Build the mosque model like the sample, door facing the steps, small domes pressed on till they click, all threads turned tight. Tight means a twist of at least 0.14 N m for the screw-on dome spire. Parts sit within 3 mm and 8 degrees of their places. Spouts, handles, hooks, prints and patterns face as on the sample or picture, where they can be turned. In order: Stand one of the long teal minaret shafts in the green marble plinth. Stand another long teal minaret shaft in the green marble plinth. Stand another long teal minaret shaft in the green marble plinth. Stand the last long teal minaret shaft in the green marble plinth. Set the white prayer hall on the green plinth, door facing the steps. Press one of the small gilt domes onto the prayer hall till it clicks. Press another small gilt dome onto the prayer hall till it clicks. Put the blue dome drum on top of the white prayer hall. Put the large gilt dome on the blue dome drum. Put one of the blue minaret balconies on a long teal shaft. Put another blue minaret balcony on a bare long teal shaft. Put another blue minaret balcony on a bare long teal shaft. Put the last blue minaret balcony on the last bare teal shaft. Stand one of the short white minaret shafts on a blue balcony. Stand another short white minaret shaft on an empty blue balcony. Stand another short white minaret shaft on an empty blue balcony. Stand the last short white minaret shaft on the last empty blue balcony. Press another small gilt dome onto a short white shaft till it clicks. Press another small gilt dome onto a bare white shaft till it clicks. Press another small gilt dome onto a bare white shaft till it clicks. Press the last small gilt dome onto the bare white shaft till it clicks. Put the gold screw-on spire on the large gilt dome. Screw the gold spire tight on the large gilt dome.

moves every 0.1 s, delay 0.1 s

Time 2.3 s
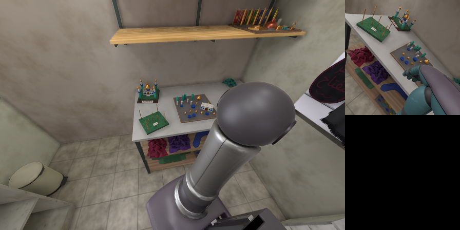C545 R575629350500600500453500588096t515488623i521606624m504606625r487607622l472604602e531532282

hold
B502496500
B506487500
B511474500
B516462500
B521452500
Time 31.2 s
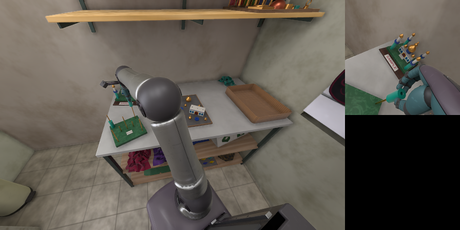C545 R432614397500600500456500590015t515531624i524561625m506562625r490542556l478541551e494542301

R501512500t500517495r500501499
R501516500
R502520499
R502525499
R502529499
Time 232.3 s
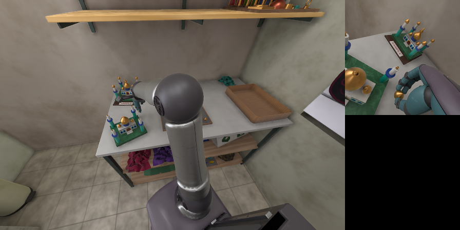C545 R444627387500600500452500588013t514532624i524559625m506561625r490542556l478542551e505538297

R430479484500494501500
R430480483500494500500t501510497i498495498m500494498r500501500
R430480483501494500500
R432485484501495500500
R438492485i499495499
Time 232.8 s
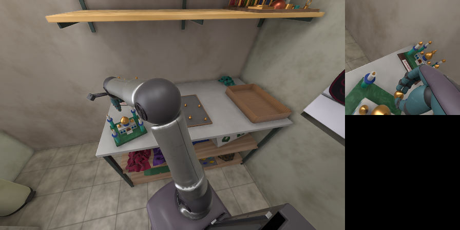C545 R415619381500600500445500584013t514532624i523559625m506560625r490543556l478542551e494541299

R450503488500498501500
R466512492
R481515495t501511497
R492511498
hold
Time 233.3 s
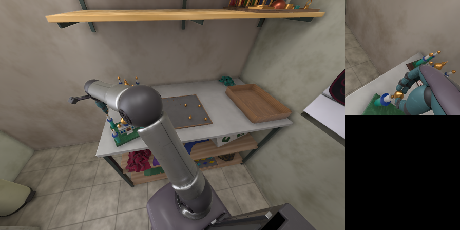C545 R398621377500600500443500582013t514532624i523559626m506560625r490543556l478542551e483547301

hold
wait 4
R502499500
R503499500
hold
hold
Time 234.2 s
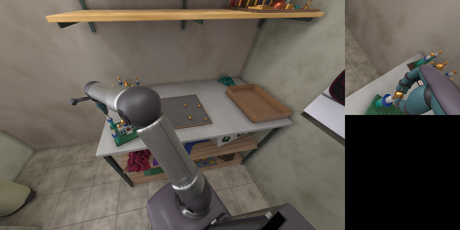C545 R398622377500600500443500582013t514532624i523559626m506560625r490543556l478542551e483547301

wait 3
R501500499
R501501498
R501503498
R501505499
R501506500
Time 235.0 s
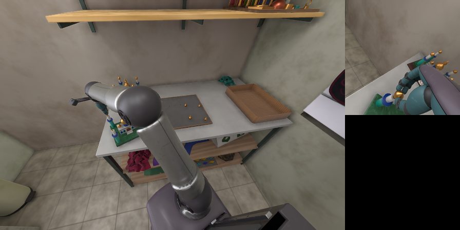C545 R398623377500600500443500582013t514532624i523559626m506560625r490543556l478542551e483547301

R502506500
R502506500
R502506500
Rt501509498m500495498
hold
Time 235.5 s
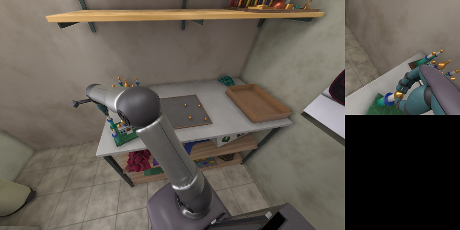C545 R398626377499600500443500582013t515531624i523559626m506560625r490543556l478542551e482547302

Rt501511497
Rt501513496m500495498
Rt501514496i499495498
Rt501516495i499494498m499493497
Rt502519493i499492497m499491496
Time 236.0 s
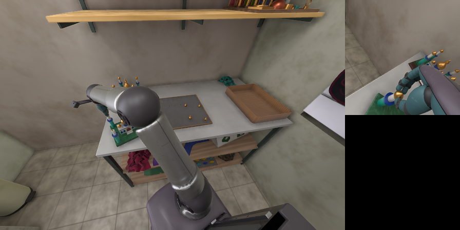C545 R398626377499600500443500582013t515531624i523559625m507560625r490543556l478542551e482547302

R502501500t502520493
R502504500t502521493i498491497m500490496
R502506500
R502509500
R501512500
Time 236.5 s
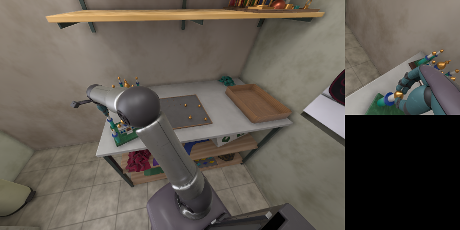C545 R398626377499600500443499582012t515532624i524558625m506560625r490543556l478542551e482547302

R502512500
R502513500
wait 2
R502510500
R502507500
R502504500
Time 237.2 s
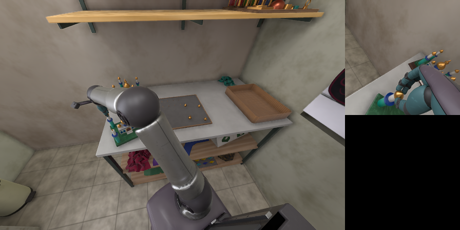C545 R398626378499600501443498582012t515532624i523558625m506559625r490543556l478542551e481548302

R502501500
R502498500499500499500
R502496500
hold
hold
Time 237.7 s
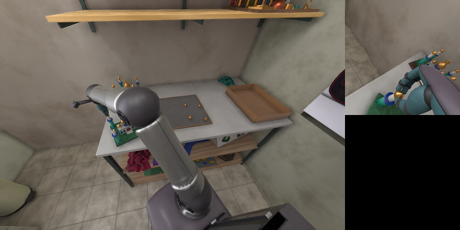C545 R398626377500600500443500582012t515532624i523558625m506560626r490543556l478542551e482547302

hold
Rt501515495i499492497m499492496
Rt500505499i500497499m500497499
Rt500499500i500501500m500501500
Rt500497500i499503500m500504500
Rt500495500i500505500m500506500
Rt500491500i500512500m500510500r500499502l500498503
Rt500494500i500509500m500507500r500498506l500499503
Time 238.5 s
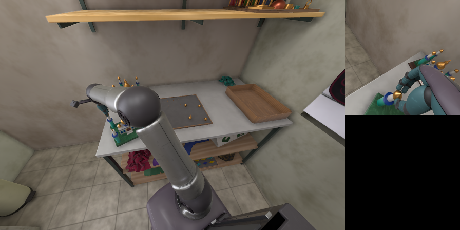C545 R399625377500600500443500582021t515528624i524562625m506564626r490543556l478542551e482547302

Rr500499504l501498506
Rr500499503l500499504
Rr500498503l500500503
R501497500r500498504l500500502
R502488500
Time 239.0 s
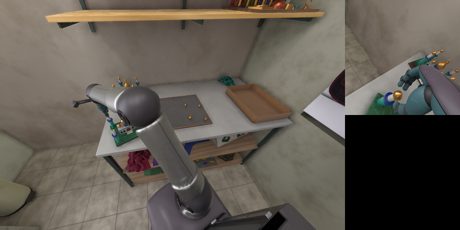C545 R399625377500600500443500582032t515523624i524570625m506570626r490540563l478540557e482547302

R504476501r500500502
R515465506r500501501l501500501
R529461512500501500500r500501501
R545470520500502500500
R557484525500503500500l500499501
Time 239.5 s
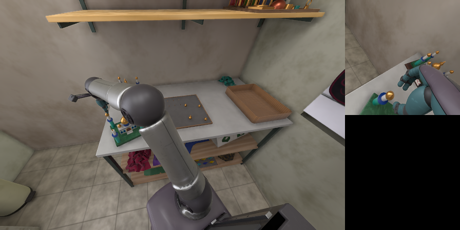C545 R404615379500600500444500583032t515523624i524570625m506570626r490540566l479540559e488544301

R563500527500504500500
R565509528500505500500
R566515528500506500500
R566518528500506500500
R566519528500506500500
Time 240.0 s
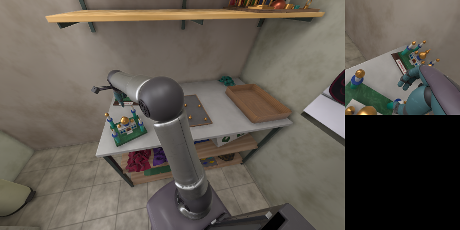C545 R425615389500600500448500585032t515523624i524570625m506570626r490540566l479539560e497541301

R566519528500506500500
R565519529500506500500
R565519529500505500500
R565519528500505500500
R565520528500505500500
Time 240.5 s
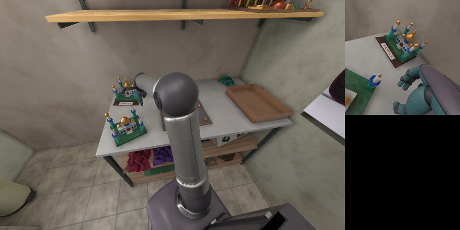C545 R453624402500600500455500590032t515523624i524570625m506570626r490540566l479539560e506540305

R565520528501506500500
R565520528500506500500
R565520528500506500500
R566519528500506500500
R565519528500506500500
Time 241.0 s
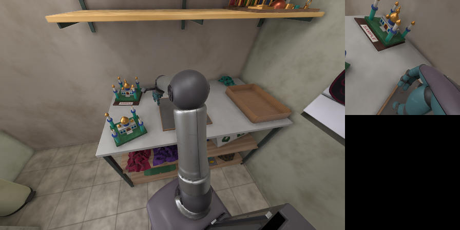C545 R478632414500600500463500593032t515523624i524570625m506570626r490540566l479539560e514543313

R565519528501506500500
R565519528501505500500
R565520528500505500500
R565519528500505500500
R563519527500505500500
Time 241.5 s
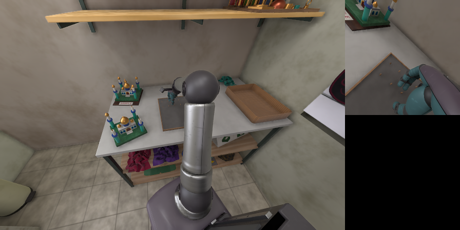C545 R501639424500600500469500595032t515523624i524570625m506570626r490540566l479539560e522547321

R558518525501504500500
R552517522501503500500
R541515517
R531513513
R519509507500501500500
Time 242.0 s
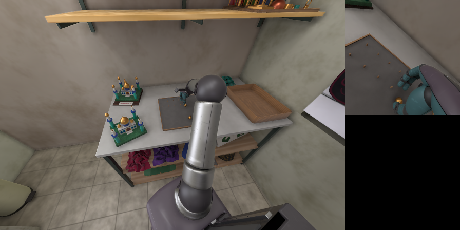C545 R525647435500600500474500597032t515523624i524570625m506570626r490540566l479539560e534556331

hold
hold
R500500499
hold
hold
hold
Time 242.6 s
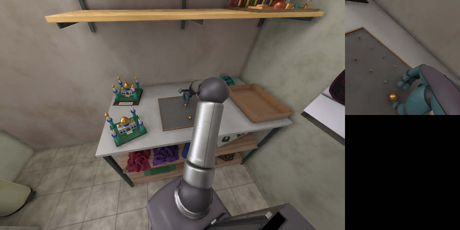C545 R528649436500600500475500597032t515523624i524570625m506570626r490540566l479539560e535557332

hold
R498499498
hold
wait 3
R500504499
R500510499500500499500
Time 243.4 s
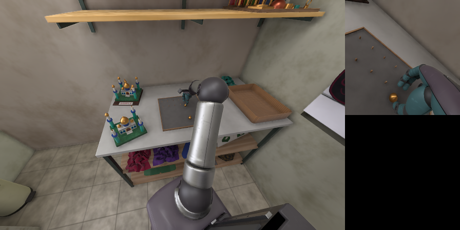C545 R528649436500600500475500597032t515523624i524570625m506570626r490540566l479539560e535557332

R500515499
R500516499
R500514499
R500511499
hold
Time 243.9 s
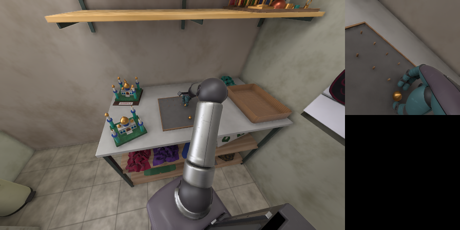C545 R528655436500600500475500597032t515523624i524570625m506570626r490540566l479539560e535559334

R500503499
hold
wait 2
Rt500505500i500495500m500494500
hold
Rt500505500i500495500m500494500
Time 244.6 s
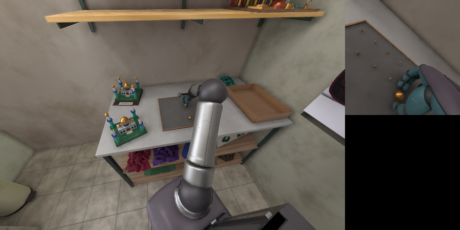C545 R528656436501600500475500597028t515525624i524568625m506567626r490540566l479539560e535559334

Rt500505500i500495500m500494500
Rt500504500i500495500m500494500
Rt500504500i500495500m500494500
Rt500499500i500494500m500499499
Ri500494500
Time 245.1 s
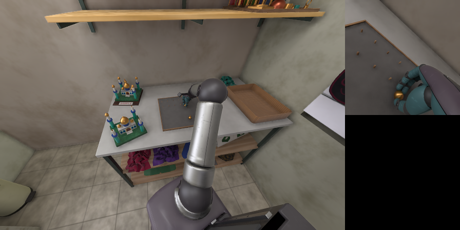C545 R528656436501600500475500597016t515530625i524560626m506560626r490540566l479539560e535559334

Ri500494500
Rt500508498i500499499m500496499
Rt501512497i499499498m500495498r500500497l500500498
Rt501510498i499500499m500496499l501500497
R499493499t501509498i499497499m500496499r500500497
